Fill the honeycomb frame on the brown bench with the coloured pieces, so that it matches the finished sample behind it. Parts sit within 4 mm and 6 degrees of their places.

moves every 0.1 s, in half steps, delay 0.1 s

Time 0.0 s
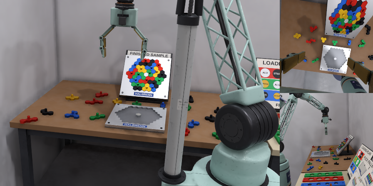C520 R483586605500600500600500490176e544452518

hold
B500497500
B500491500
B500481500
B500470500
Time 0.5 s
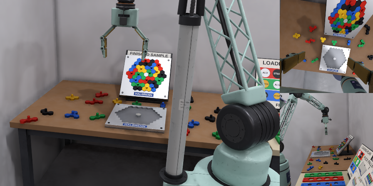C520 R485586605500600500600500490176e546452517

B500461500
B499453499
B499446499
B500440499
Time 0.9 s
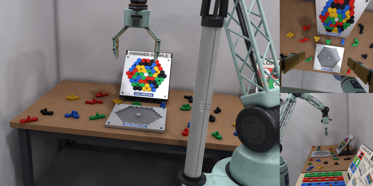C520 R501586603500600500600500490176e560452516

B500435500
B499433500
B499432499
B500432499
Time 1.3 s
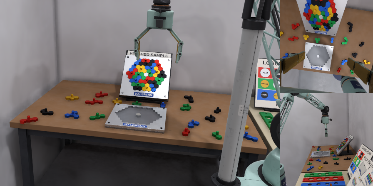C520 R528586601500600500600500490176e586452513

B500433499
B500437500
B500442500
B500448499
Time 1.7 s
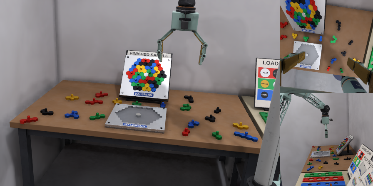C520 R555586598500600500599500490176e614452511

B499454499
B500463500
B500472500
B500482500
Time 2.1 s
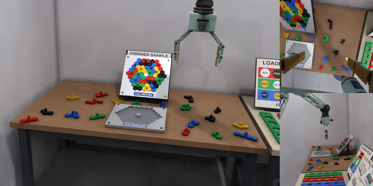C520 R573585597499600500599501490176e633452509

hold
hold
hold
hold
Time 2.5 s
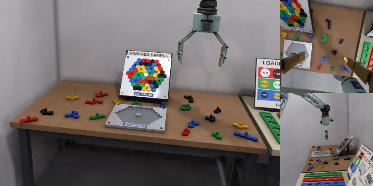C520 R576586596500600500599500490176e638452508

hold
hold
R493502498500502500460
R481506494500504500460
R457514487500508500460
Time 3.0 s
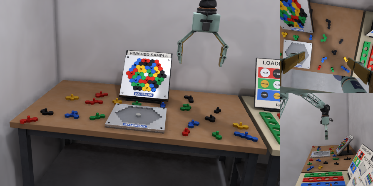C520 R576586596500600500599500489175e637452508

R436522482500514500460
R412530473500520500460
R398534468500522500460
R389536467501524502460
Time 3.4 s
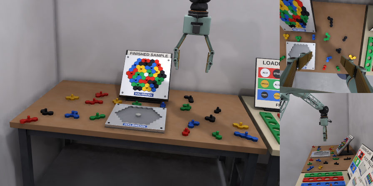C520 R564590593500600500598500480121e630455509

R391536468501524502460
R408530473501520502460
R427524479499514504460
R455516486499510504462
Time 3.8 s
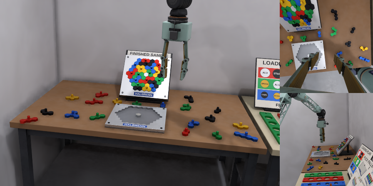C520 R542597586502600500593498464064e616461511

R476508492
R490502497
hold
hold
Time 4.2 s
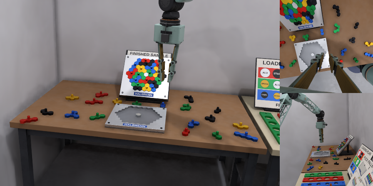C520 R536599584501600500592499460026e612464511

R500500500
hold
hold
R500494500
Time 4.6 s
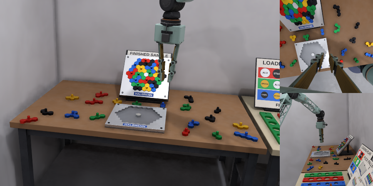C520 R536599584500600500592500460026e613463511

R500482500e502480499
R500466500e500464500
R500456500e500454500
R500460500e500458500
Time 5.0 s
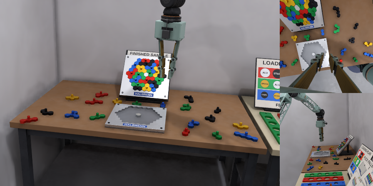C520 R536594584500600500592500460026e613460511

R500472500e500470500
hold
hold
hold
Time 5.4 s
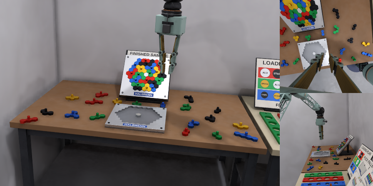C520 R536589584500600500592500460026e613453511

hold
hold
R506504500
R518508502
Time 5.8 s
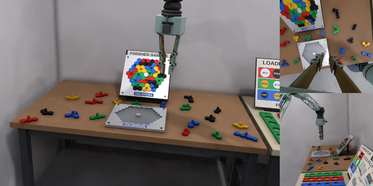C520 R536589584500600500592500460026e613454511

R539516503
R561526504
R584536503
R602542500
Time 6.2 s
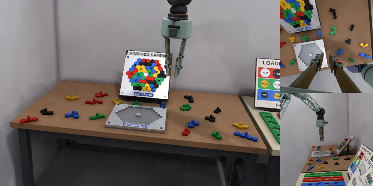C520 R545594585500600500592500460026e616452511

R614546494500502500500
R621550487
R622550480
R622552472
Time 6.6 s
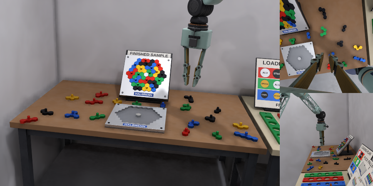C520 R568604583499600500591501459026e627447511

R617550465
R614552458
R612552450
R611552442
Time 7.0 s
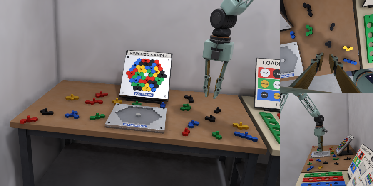C520 R593615576498600500591502459026e637443510

R607552435
R599550431
R591548428
R581544429
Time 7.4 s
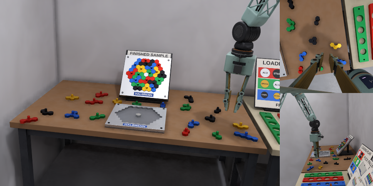C520 R614626562498600500591502459026e645441509

R566538439
R549530451499500496500
R529518469
R517510483
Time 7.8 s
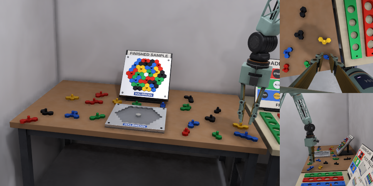C520 R627633551498600501591502459026e649440509

R506504494
hold
hold
hold
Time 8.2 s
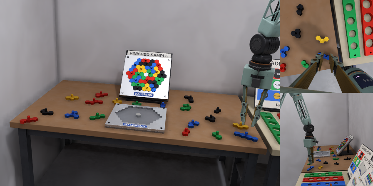C520 R628634549499600500591501459026e649440509

hold
hold
R499512496
R497524491
R494530489
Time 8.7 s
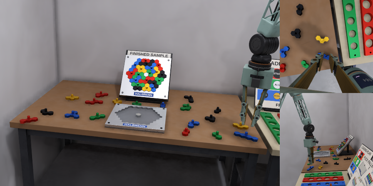C520 R628634549500600500591500459026e648440510

R494526489
R497526492
R498528494
R499522498
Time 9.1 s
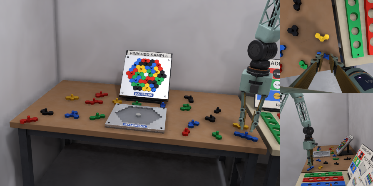C520 R627640547500600500591500459026e644444515

R500514500
R500508500
hold
hold
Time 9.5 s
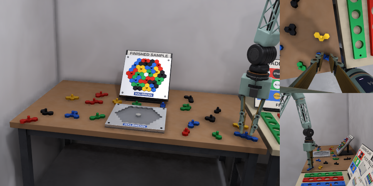C520 R627644547500600500591500459026e642446518

R500500500500500500474
R500500500
hold
hold
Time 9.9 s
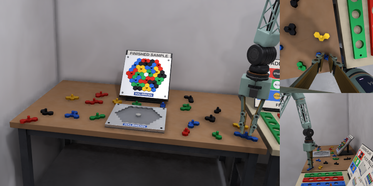C520 R627644547500600500591500459013e642446519

hold
hold
R500480500
R500462500
R494448502500498500500
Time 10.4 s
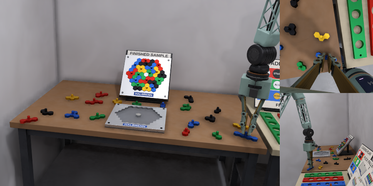C520 R627643547500600500591500459011e643445517

R482450508500494500500
R460456514499488498500
R440466521499482498500
R418482531500474500500
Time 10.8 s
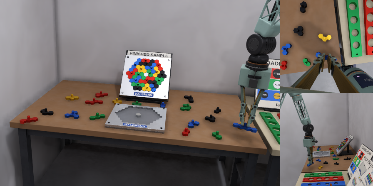C520 R623633548500600501593500463011e646440507

R401492539499468503500
R386500542499464503500
R378502545499462504500
R376502545501462504500
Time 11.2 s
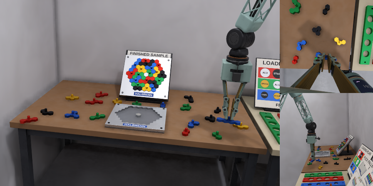C520 R604630556502600500599498484011e636443508

R378500545500462506500
R376502545500462506500
R377502547502462506500
R376502545502462506500
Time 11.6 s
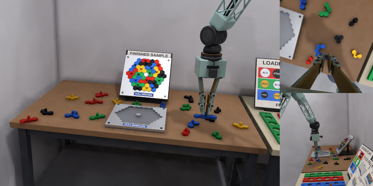C520 R579630565502600499599498511011e622450513

R376502545502462506500
R377502547502460506500
R377502547502460506500
R377502547502462506500
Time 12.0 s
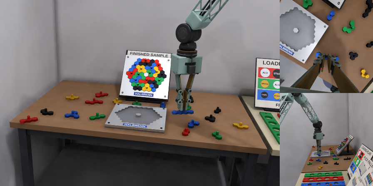C520 R554630574503600499593498538011e609459518

R377502547502462506500
R377504547502462506500
R377504547502462506500
R376504545502460506500
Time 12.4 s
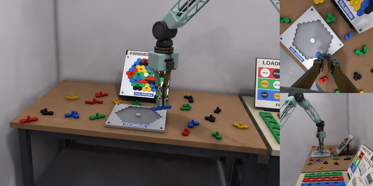C520 R529630583502600499579499561011e595471523

R377504547502462506500
R384502545502464506500
R394504541502466506500
R410512534504472505500
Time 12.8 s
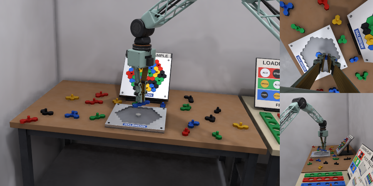C520 R504630592503600498560500580011e581487528

R431518528504478505500
R455520518502486506500
R474514511502492506500
R489508506
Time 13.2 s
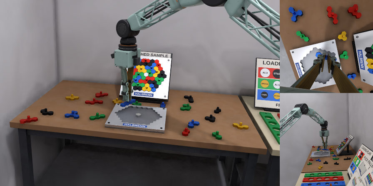C520 R489632598502600499546500589011e572501531

hold
hold
hold
R500502500
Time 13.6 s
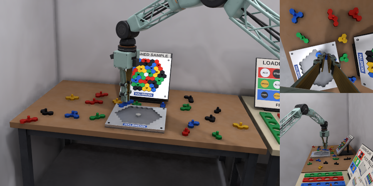C520 R488633599500600500545500590011e572501532

R499504498
R501508496
R501510497
R500512500
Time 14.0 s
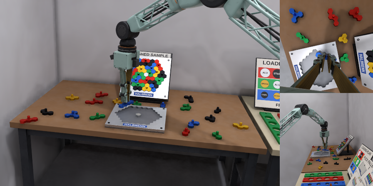C520 R488634598500600500545500590011e572501532

R500512500
R500512500
R500510500
R500510500
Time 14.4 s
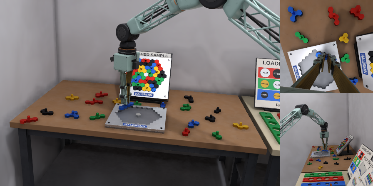C520 R488637598500600500545500590011e572502532

R500512500
R500512500
R500512500
R500510500
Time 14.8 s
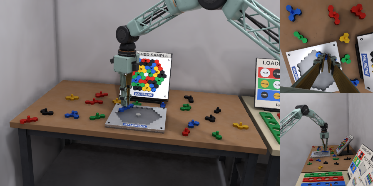C520 R488639598500600500545500590011e571503532

R499510503
R498510505
R498508505
hold
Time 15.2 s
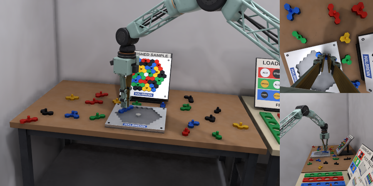C520 R488642599500600500545500590011e571505533

R500502500
hold
hold
R500502500500500500510
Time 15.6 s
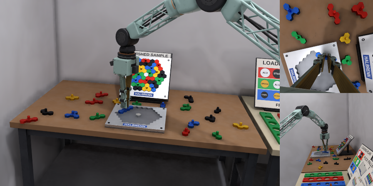C520 R488642599500600500545500590011e570505533

R500502500500500500508
hold
hold
hold
hold
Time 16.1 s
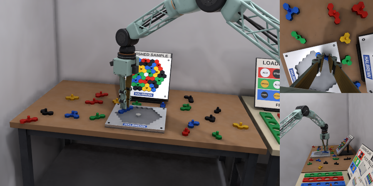C520 R488642599500600500545500589019e570505533

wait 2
R500478500
R502458499
R507448495
R515460488500500500507
